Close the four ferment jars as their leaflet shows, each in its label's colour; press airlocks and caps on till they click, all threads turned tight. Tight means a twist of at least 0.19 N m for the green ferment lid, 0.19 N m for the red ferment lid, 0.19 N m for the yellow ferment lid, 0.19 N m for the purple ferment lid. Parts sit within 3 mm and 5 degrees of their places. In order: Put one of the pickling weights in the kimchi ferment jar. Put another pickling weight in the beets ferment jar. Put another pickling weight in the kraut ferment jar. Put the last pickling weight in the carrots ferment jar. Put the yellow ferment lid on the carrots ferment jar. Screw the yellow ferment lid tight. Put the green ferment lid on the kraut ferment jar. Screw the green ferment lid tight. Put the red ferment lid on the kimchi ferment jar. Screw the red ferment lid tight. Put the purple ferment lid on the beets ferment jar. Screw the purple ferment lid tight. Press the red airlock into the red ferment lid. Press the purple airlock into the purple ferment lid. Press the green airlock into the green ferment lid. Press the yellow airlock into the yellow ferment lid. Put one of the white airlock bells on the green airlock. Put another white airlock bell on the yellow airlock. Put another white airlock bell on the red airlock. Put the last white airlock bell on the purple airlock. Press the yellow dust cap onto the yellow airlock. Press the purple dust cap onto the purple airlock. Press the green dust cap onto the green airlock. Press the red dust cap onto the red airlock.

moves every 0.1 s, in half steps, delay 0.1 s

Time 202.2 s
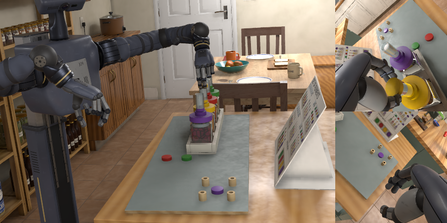C516 R445595573500600500600500509032t515523625i524571626m507571626r490540566l479540559e346571574 L531606712506600498504502600029t514477624i523433625m506432625r490457556l478458551e492570804

hold
hold
L500508500
L500516500
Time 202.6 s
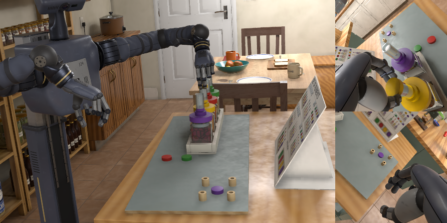C516 R445595573500600500600500509032t515523625i524571626m507571626r490540566l479540559e346571574 L531607712506600496505504600029t514477624i523433625m506432625r490457556l478458551e492570805

L500518500
L501524502
L502522499
hold
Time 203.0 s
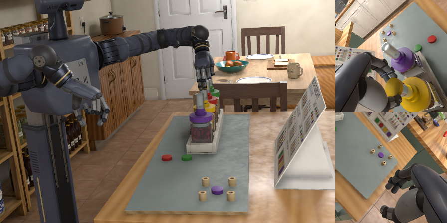C516 R444595573500600500600500509032t515523625i524571626m507571626r490540566l479540559e346570574 L531608711507600495504504600029t514477624i523433625m506432625r490457556l478458551e492570805

L503510500
L501500502
hold
L500502500
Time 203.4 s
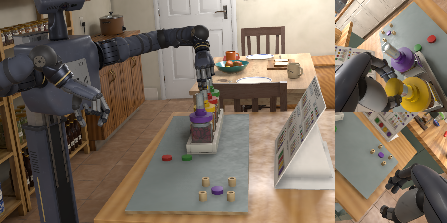C516 R445595573500600500600500509032t515523625i524571626m507571626r490540566l479540559e346571574 L531608711506600496505503600029t514477624i523433625m506432625r490457556l478458551e492570805

L501500502
hold
Lt503474492i499514496m500512495
Lt501491498i500505499m500504499
